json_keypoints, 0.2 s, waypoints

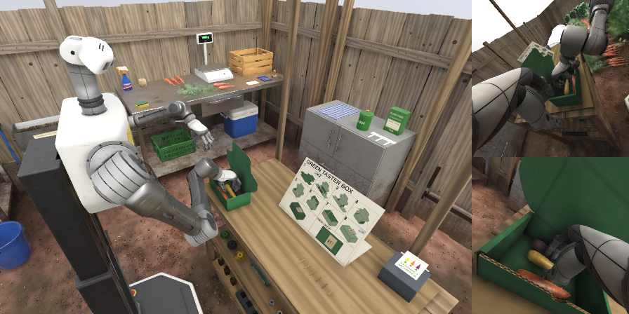R 538 137 906, 9 0 -100, 99 3 9, 31, tips 15 27 134, 25 75 135, 7 74 135, -11 76 132. L 469 332 1067, 8 -15 -99, -48 86 -17, 47, tips 13 -19 134, 25 -82 135, 6 -83 135, -12 -83 131. Base. Camera 124 -809 1822, 35 74 -57, 90 -43 0
{"right": {"points": [526.9, 136.8, 1025.2, 512.6, 136.5, 903.3, 563.7, 138.3, 908.1], "thumb": [14.7, 26.9, 134.2], "index": [24.8, 74.6, 135.2], "middle": [6.9, 74.4, 135.2], "ring": [-11.4, 75.5, 131.7]}, "left": {"points": [459.1, 349.8, 1185.0, 453.0, 360.8, 1061.0, 485.1, 302.6, 1072.6], "thumb": [13.4, -19.0, 134.2], "index": [25.1, -82.3, 135.1], "middle": [6.3, -83.0, 135.4], "ring": [-11.7, -83.4, 131.2]}, "base": [0.0, 0.0, 0.000]}

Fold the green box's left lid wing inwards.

{"right": {"points": [515.8, 136.0, 1083.2, 499.5, 135.7, 961.2, 554.4, 137.6, 966.3], "thumb": [14.7, 24.9, 134.2], "index": [24.8, 76.6, 135.2], "middle": [6.9, 76.4, 135.2], "ring": [-11.4, 75.6, 131.7]}, "left": {"points": [495.7, 373.4, 1176.6, 473.7, 361.2, 1054.6, 516.0, 312.1, 1070.1], "thumb": [13.7, -19.3, 133.6], "index": [24.8, -83.2, 135.6], "middle": [6.3, -83.0, 134.9], "ring": [-11.7, -83.2, 131.2]}, "base": [-0.5, 0.5, -0.001]}
